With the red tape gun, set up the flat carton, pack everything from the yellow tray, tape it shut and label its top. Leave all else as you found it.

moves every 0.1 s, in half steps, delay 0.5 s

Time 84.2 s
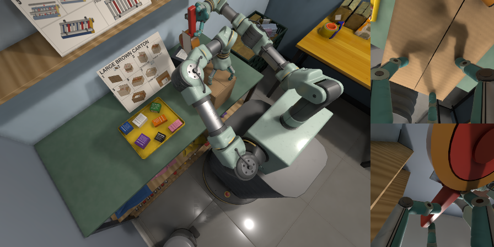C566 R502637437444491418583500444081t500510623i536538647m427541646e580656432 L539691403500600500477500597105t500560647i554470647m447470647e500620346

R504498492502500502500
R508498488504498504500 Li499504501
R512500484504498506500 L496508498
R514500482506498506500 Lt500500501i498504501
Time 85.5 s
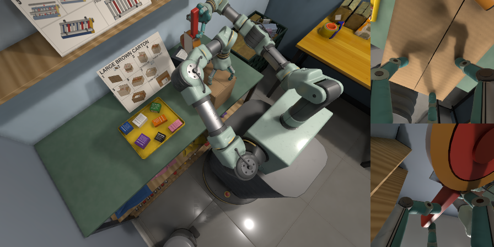C566 R504638434446492416584505445081t500510623i537538647m428542646e585660436 L539691403500600500477500597105t500560647i554470646m447470646e500620346

Li495504501
Lt500501499
L496504498
L496490498i494505501
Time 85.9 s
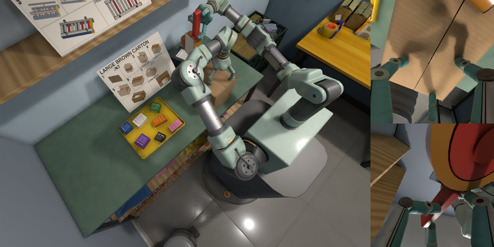C566 R506638433447492416584508446081t500510623i537538647m428542646e588662437 L539691403500600500477500597105t500560647i554470646m447470646e500620346

L492476492
L480468478504500498500
L462468456508500494500t500499501i500499500m499500500
L440480428510500490500i503497499m496499499
L424492412516500484500i504496499
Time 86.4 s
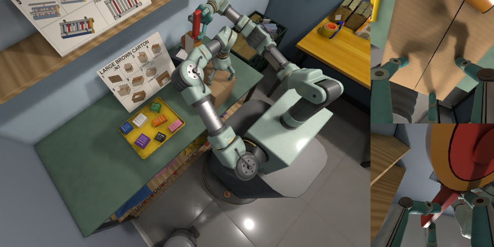C566 R506638433447492416584508446081t500510623i537538647m428542646e588662437 L539691403500600499477501597106t500560646i553470646m447470647e500620346

L420506412522500476500
R508500488504500504500 L428514422530500468500
R522502474514500512500 L440522436538500460500m499500500
R538504458522500520500 L452526448540500458500
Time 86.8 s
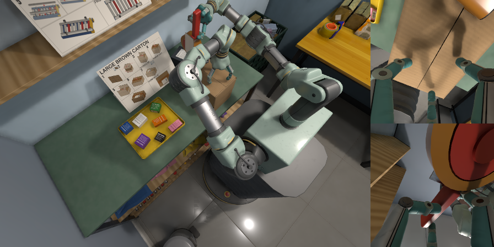C566 R506638433447492416584507446081t500510623i537538647m427542646e588662437 L537688401501600501477500597098t500560646i548474647m452471647e497618342

R550506444528500526500 L466530462536500462500
R554510440532500530500 L476532474526500472500e442576420
R554514440532498530500 L488536486e468554458
R548516448530498528500 L494532494
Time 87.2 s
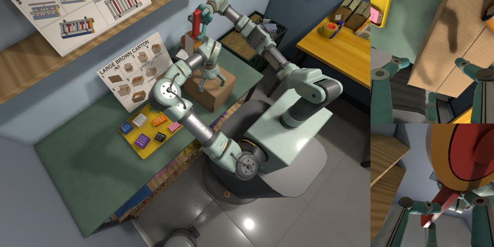C566 R506638433447492416584508446081t500510623i537538647m428542646e588662437 L526688389512599511476492597103t500560647i552470646m449470646e479621325

R532516464 L498524498502500496500
R516514482512500512500
R506510492
Lm503499501
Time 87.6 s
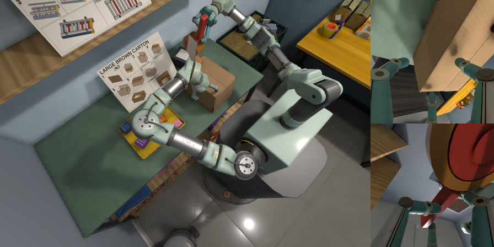C566 R512637426448496415582523448081t500510623i536537647m427542646e597667441 L520692383531590530473478594104t500560647i552470646m448470647e463636307

hold
Lm504498501
Lt500500499m505498501
L500508500 B499500500
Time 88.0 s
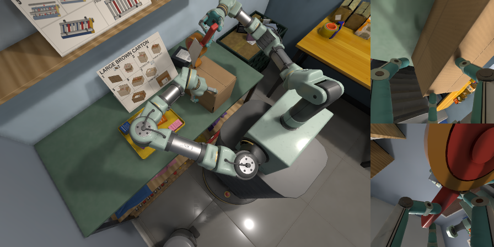C566 R518638419448501414579539453081t500510623i536537647m427543646e604671442 L519695382535588533473476593105t500560647i552470646m446471646e461640304

L498508502m506498501 B498500500
L496508504 B497500500
L494508506m507498501 B496500500
L492508508t500499501 B494500500
L490508510m508497501 B493500500
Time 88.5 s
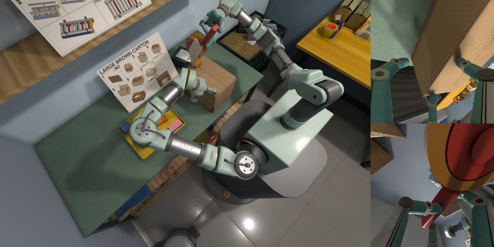C566 R519638419448501414578541453081t500510623i536537647m427543646e605671442 L519695382536587533473475593105t500560647i552470646m446471646e461640303

L488508512 B492500500
L488508514t500498501m508497501 B491500500
L486508516m509497501 B489500500
L484508518m509496501 B488500500
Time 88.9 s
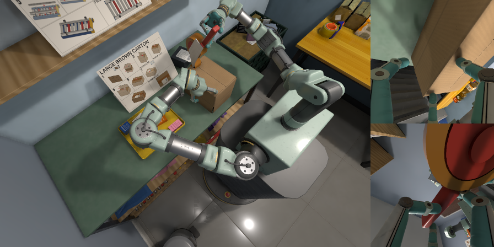C566 R519639418448501414578541453081t500510623i537536647m428544646e605671442 L519695382536587533473476593106t500561646i552470646m446471646e462641303

L482508520t500497500 B488500500
L480510522 B487500500
R500502498 L478510524m508495501 B486500500
L476510524 B485500500
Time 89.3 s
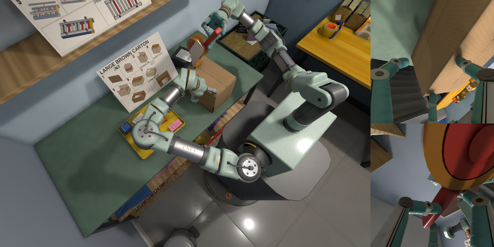C566 R521639416448501414578542453081t500510623i537535647m428546646e608671439 L519695382536587533472476593106t500561647i552470646m446471646e464641301

L476510524m508495501 B485500500
L476510526m508494501 B484500500
L474510526 B483500500
L474510528 B483499500
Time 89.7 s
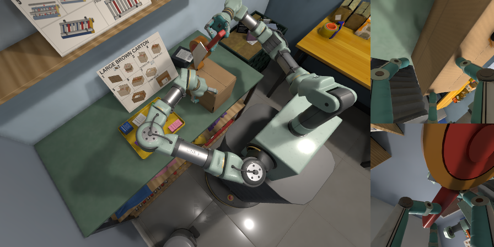C566 R525639412448501414578542453081t500510623i537535647m428546646e611671436 L519695382536587533472476593104t500561647i552470646m447471647e468641299

L472510528m508493500 B483499500
L472510530t500498500m507492500 B482500500
L472510532m507491500 B482500500
L472510530m506491500 B482500500
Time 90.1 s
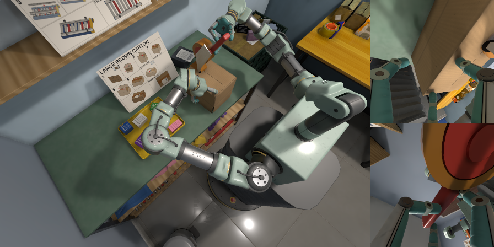C566 R529639408448501414578542453081t500510623i537535647m428546646e615671431 L519695382536587533472476593104t500560647i552470646m448472647e472642297

L470510532 B482500501
L470512532m505490500 B482500500
L470512530m505490500 B482500500
L470512530t500500501m505490500 B482500500
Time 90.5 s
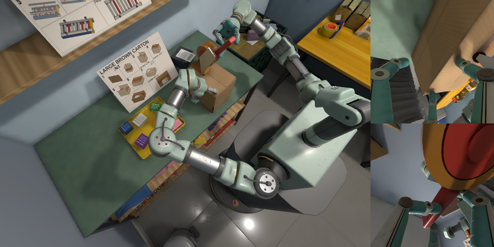C566 R534639403448501414578542453081t500510623i537535647m429546646e620671426 L520695382536587533471477593102t500559647i552470646m449472647e478643294

L472512530m504489500 B482500500
L472512530t500501500 B483500500
L474512530m504489500 B483500500
L474512530 B484500500
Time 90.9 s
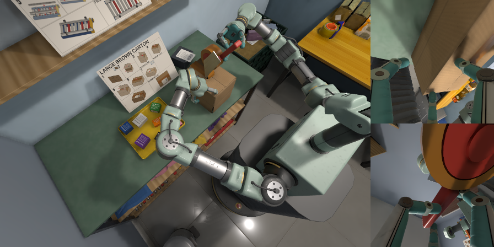C566 R539639397448501414578542454081t500510623i537535647m429546646e625671421 L520695381536587533471477593102t500559647i552470646m450472647e485643293

L476510528 B484500500
L476510526t500501500 B485500500
L478510524m504491500 B486500500
L478510522 B487500500
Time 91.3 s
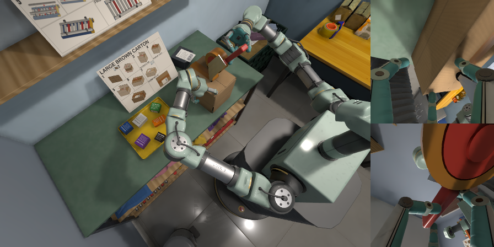C566 R544639392448501414578542454081t500510623i537535647m428546646e630671415 L520695381536587533471476593103t500559647i552470646m449471646e491644291

L480510522m504492501 B487500500
L482510520 B488499500
L484510518 B489500500
L486512518m505493500 B491500500
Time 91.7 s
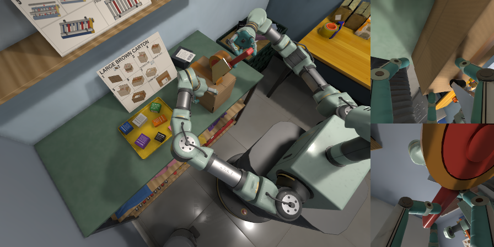C566 R548639387448501414578542453081t500510623i537535647m429546646e635671410 L520695381536587533471477593104t500559647i552470646m449469646e498645291

L486512516m505494500 B492500500
L488512514 B493500500
L492512512m505495500 B493500500
L494510508 B495500500
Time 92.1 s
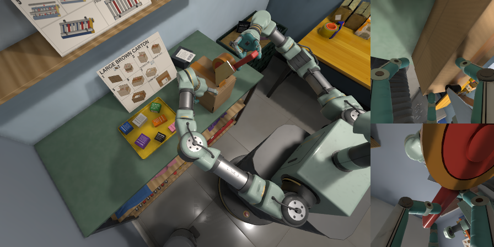C566 R552639383448501414578542453081t500510623i537535647m429546646e638671407 L520695381536587533472477593105t500560647i552470646m448468647e504645291

L496510506m506496500 B496500500
Lm506496500
L498510502m506497500 B498500500
Lm506498501
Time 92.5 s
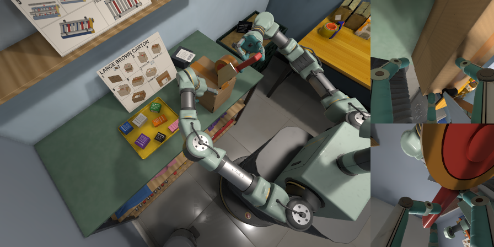C566 R554639381448501414578542453081t500510623i537535647m429546646e641671404 L519695382536587533472477593106t500560647i552470646m447468647e508646292

hold
Lm507499501
hold
hold
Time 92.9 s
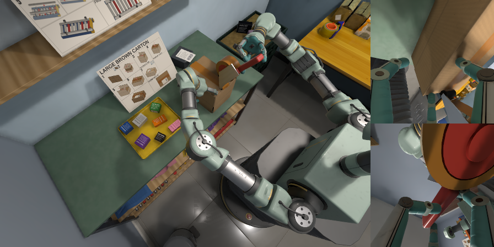C566 R556639380448501414578542453081t500510623i537535647m429546646e642671403 L519695382536587533472477593106t500560647i552470646m447467646e510646292

R510502488504500504500 L500500498500500500500m508500501
R520508478510498506500 L500502500t500499500
R528514470514498508500 L500504500500500502500m508501501
R530518466514498508500
R532520466514498508500 L500506500m508503501
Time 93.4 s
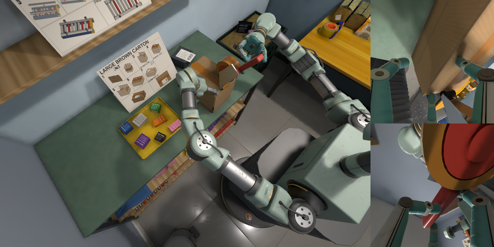C566 R556639379448501414578542453081t500510623i537535647m429546646e642671403 L519695382536587533472476593106t500560647i552470646m447468646e511646292

R530522466514498508500 L500508500
R530522468512498508500 L498510502498500504500m508504500
R526520470512500508500 L498512502
R524520472508500506500i493476498 L498514502498500506500m509505500
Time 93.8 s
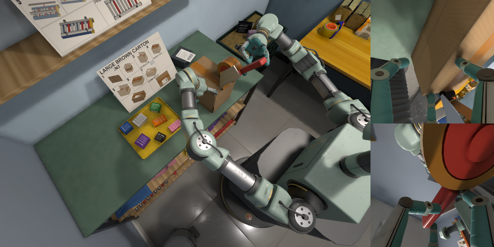C566 R558640377449504414577547456081t500510623i537535647m428546646e644672403 L519695382537587533472476593105t500560646i552470646m447467647e511647293

R524518474508500506500m500479503 L498514502m509505501
R524518474506500504500
R524516474506498506500 Lm510506501
R524518472506498506500 Lt500501500
